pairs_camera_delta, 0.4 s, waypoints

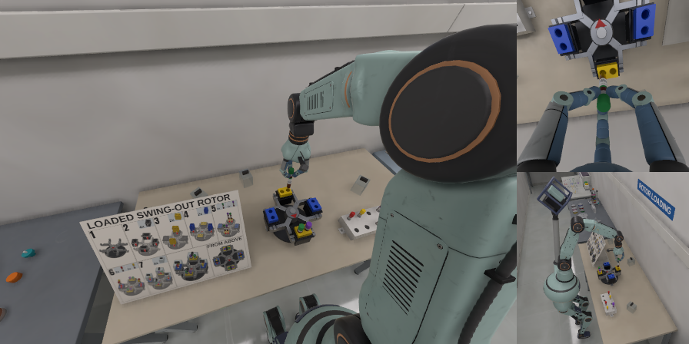R 121 3 634, 0 69 73, -91 -30 29, 11, tips 0 -12 146, 12 7 146, -13 7 146. Base. Camera 683, 0 -69 -73

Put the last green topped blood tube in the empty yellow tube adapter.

position x=+1 y=+19 z=+20 rotation rx=+1.0 ry=-0.7 rz=+0.7 grip=-11 thumb thumb_x=+0 thumb_y=+5 thumb_z=-2 index index_x=-8 index_y=-4 index_z=-4 middle middle_x=+7 middle_y=-5 middle_z=-4 | base forward=+0 left=+0 turn_left=+0.0
